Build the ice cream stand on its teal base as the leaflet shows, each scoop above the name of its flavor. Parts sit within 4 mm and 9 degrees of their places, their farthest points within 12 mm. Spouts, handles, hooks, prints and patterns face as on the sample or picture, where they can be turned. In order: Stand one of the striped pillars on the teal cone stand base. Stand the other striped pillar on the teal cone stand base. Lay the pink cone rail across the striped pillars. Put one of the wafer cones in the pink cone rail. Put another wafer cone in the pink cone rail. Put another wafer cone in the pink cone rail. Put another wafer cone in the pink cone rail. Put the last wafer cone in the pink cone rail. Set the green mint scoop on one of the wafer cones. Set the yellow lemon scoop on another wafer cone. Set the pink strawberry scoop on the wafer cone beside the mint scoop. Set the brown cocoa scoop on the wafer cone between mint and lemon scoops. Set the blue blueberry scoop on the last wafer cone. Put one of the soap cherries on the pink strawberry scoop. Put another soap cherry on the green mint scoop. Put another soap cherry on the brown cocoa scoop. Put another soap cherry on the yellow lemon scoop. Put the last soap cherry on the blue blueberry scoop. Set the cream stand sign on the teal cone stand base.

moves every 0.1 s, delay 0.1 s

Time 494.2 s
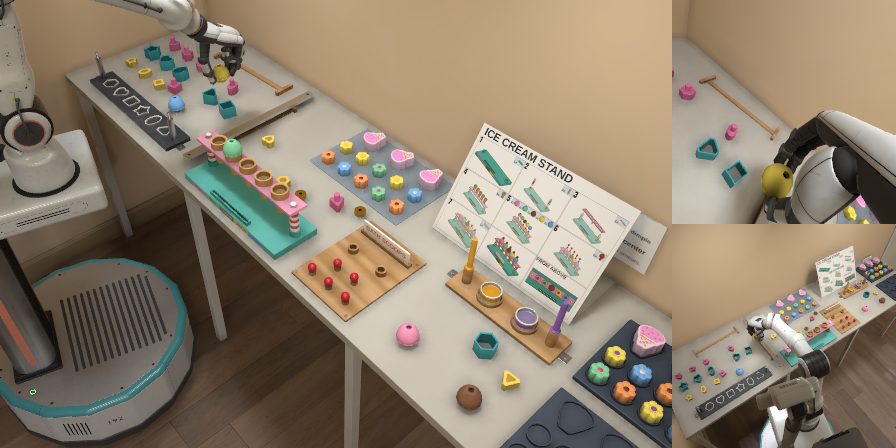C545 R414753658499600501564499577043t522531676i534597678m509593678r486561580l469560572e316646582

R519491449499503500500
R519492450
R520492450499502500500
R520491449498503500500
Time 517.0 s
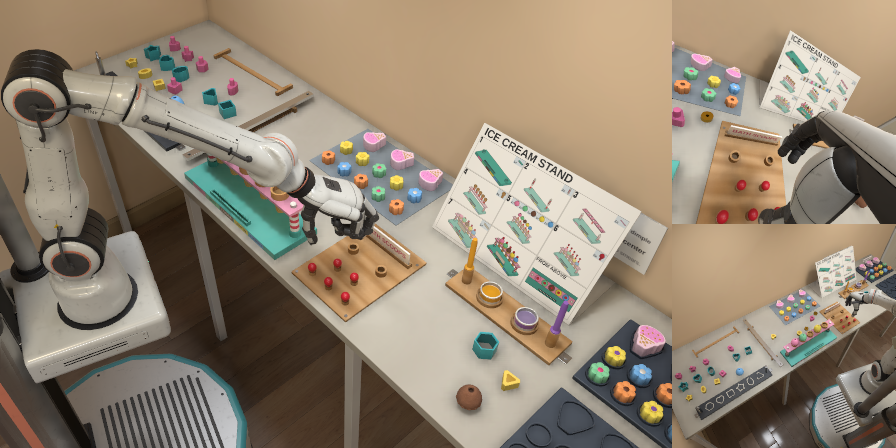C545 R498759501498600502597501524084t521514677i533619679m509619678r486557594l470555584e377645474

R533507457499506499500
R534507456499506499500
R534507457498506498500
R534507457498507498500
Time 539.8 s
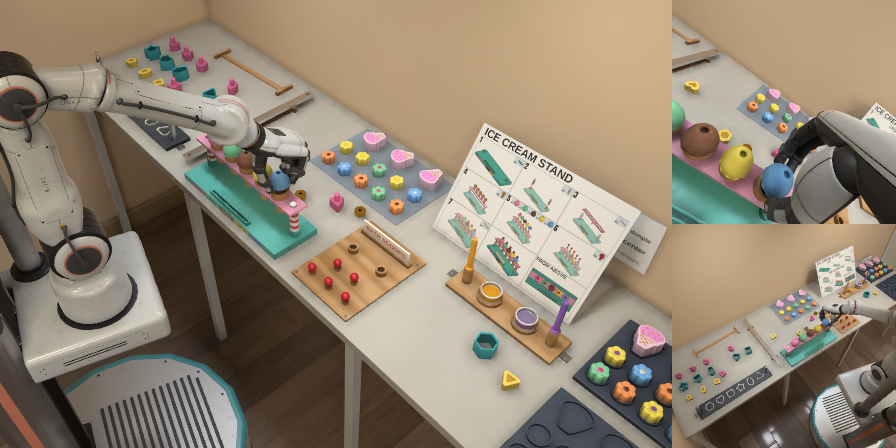C545 R462759548499600502575499566043t521531677i534597678m509594678r486561579l469560572e365645472

R500505501
R499507500
R499508499
R500507499
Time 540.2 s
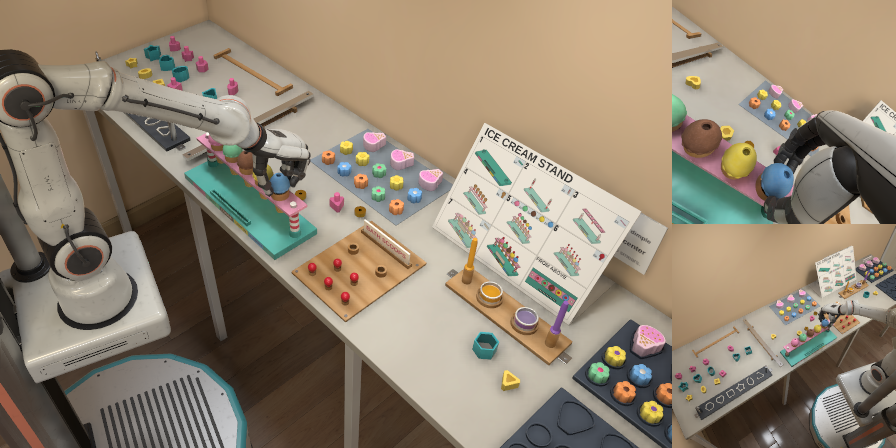C545 R462762549499600499575502566043t521531677i534597678m509594678r486561579l469560572e367645474

hold
hold
hold
Rt500510498i499494499m500497499
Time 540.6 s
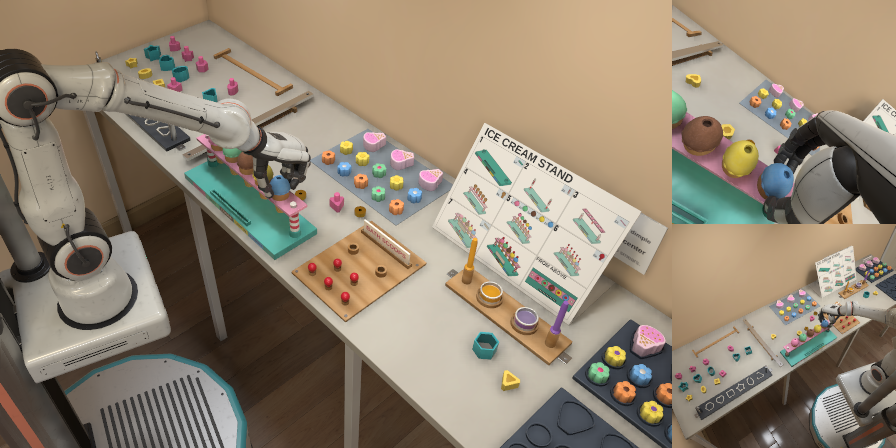C545 R462763549499600499575502566043t521531677i534597678m509594678r486561579l469560572e368645474

Rt500503500i500498500m500499500
Rt500499500i500501500m500501500
Rt500499500i500501500m500501500
Rt500499500i500502500m500502500
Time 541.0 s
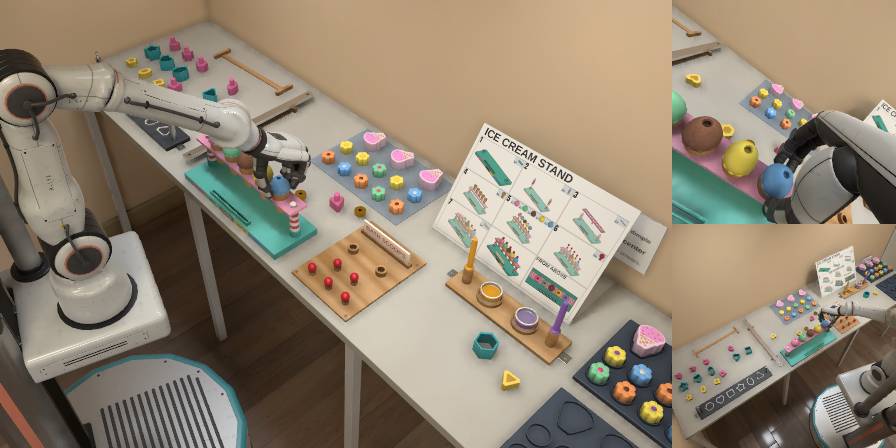C545 R462763549499600499575501566046t521529677i534598678m509595678r486561579l469560572e368645474

Rt500498500i500502500m500503500
Rt500497500i500503500m500504500
Ri500503500m500504500r500499501l500499501
Rt501501500m500505500r500498506l501497504
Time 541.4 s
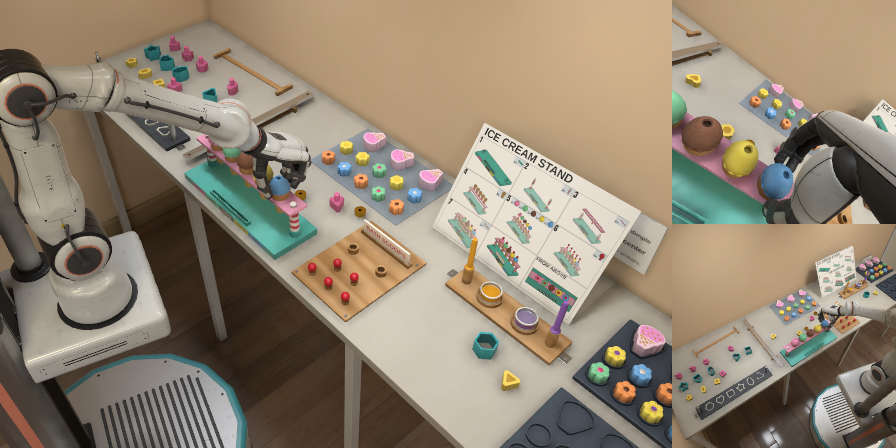C545 R462763549499600499575501566052t521527677i534601678m509599678r486561579l469560572e368645474

Rt501503500r500498505l501496506
R500498499r500498509l501498507
R500491499t500502500i500501500m500501500r500500506
R500483498r499501505l501500502
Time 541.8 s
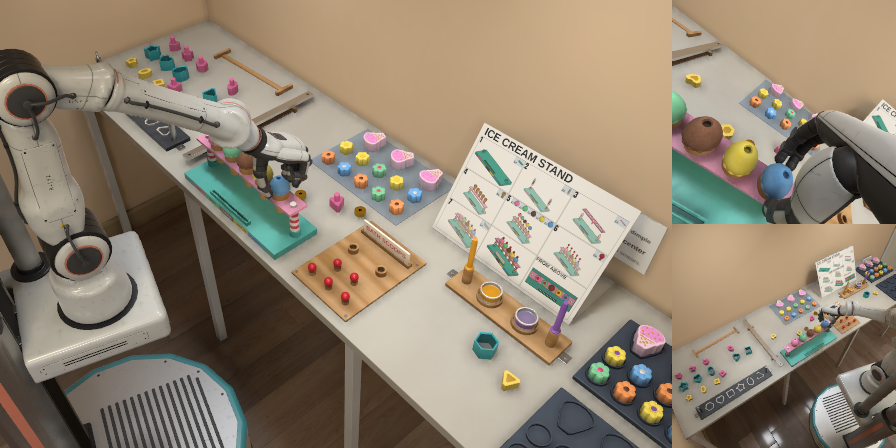C545 R462762549499600499575501566052t521529677i534603678m509603678r486558589l469556580e368645474

R502477492499499499500r500500503l500500502
R506476484497498498500r500499502l500500502
R511483470496496496500r500499502l500500503
R516493457494494493500r500499502
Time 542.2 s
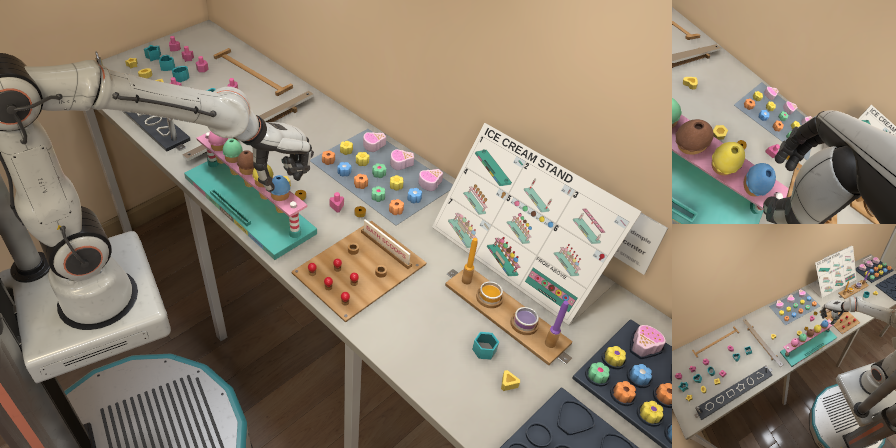C545 R464753544502600497574501568052t521530677i534603678m509603678r486558592l469556582e364645471

R518502451493494492500
R518509451493494492500
R517518455493494492500
R515528460493495493500
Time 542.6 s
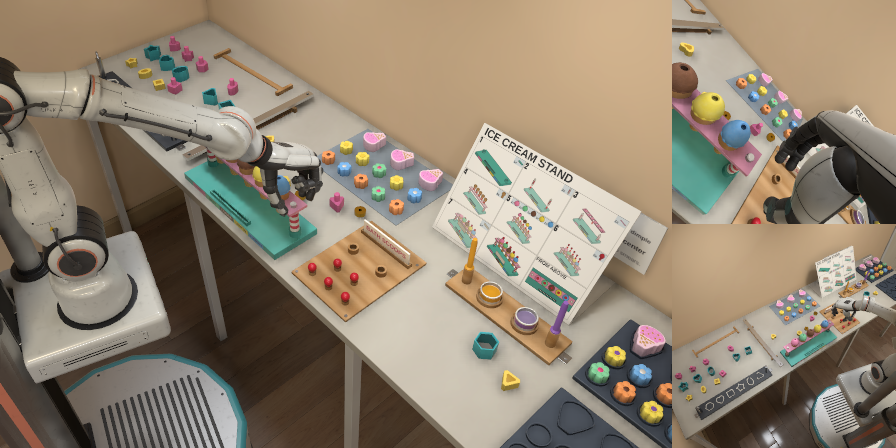C545 R473755523514598489567499575052t521530677i534603678m509603678r486557594l469556584e359645470

R510533472495497495500
R506534484497498497500
R503533489497499498500
R502528493
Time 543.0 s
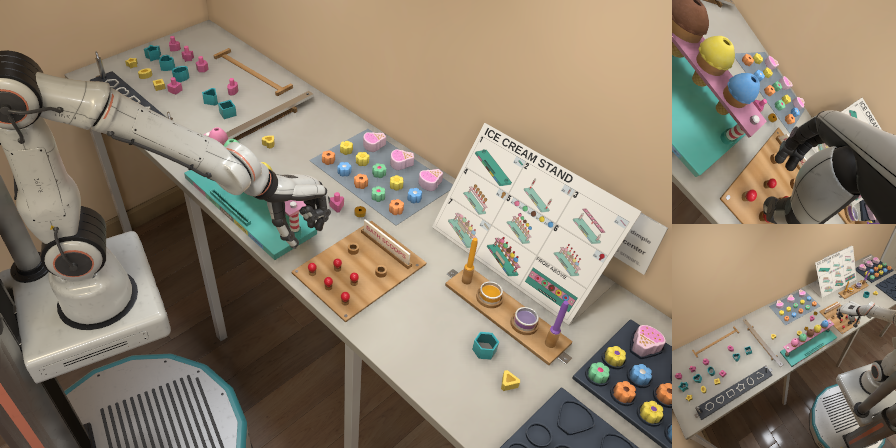C545 R478769512521597484563499578052t521530677i534603678m509603678r486557594l469556584e365645472

R500519497
R499509499
R499502500
hold
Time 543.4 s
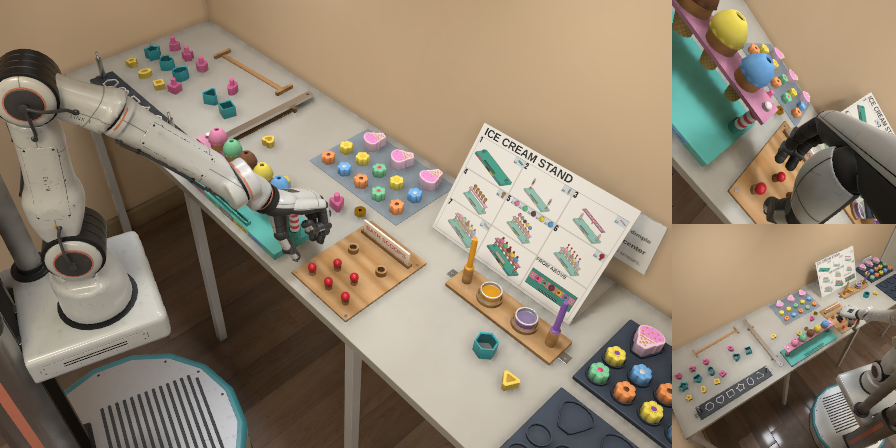C545 R478776511521596483563500578052t521530677i534603678m509603678r486557594l469556584e372645474

hold
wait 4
R502505498500499500500t500505500i500495500m500496500
R505512496t500506500i500494500m500495500
R507519495t500506500i500494500m500495500
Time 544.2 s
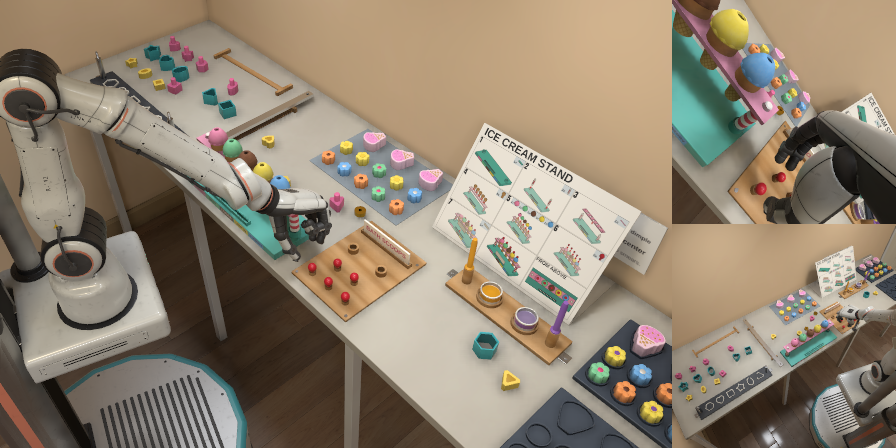C545 R478777511522596483562500578050t521531677i534602678m509602678r486557594l469556584e373645474

R507523495t500505500i500494500m500495500
R504522497t500505500i500494500m500495500
R501519498t500505500i500494500m500495500
R500514499t500505500i500494500m500495500
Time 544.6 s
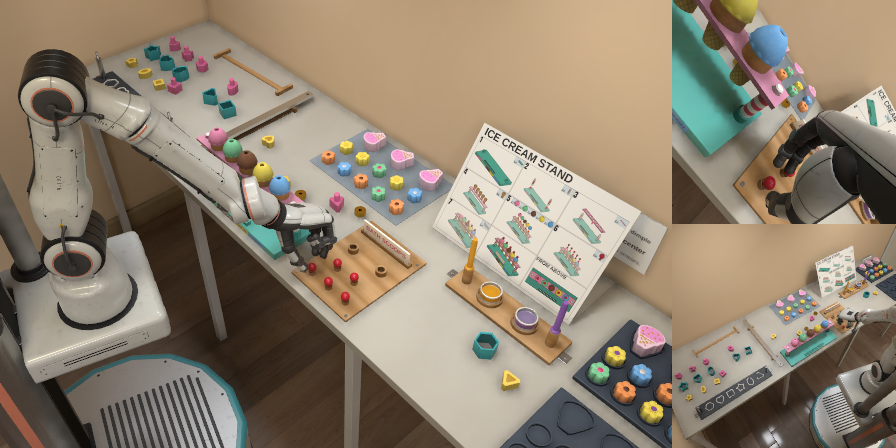C545 R481786509521596483562500578035t521538677i534594678m509595678r486557594l469556584e383646476

R500510499t500505500i500494500m500495500
Rt500505500i500494500m500495500
R499500499t500505500i500494500m500495500
Rt500505500i500494500m500495500
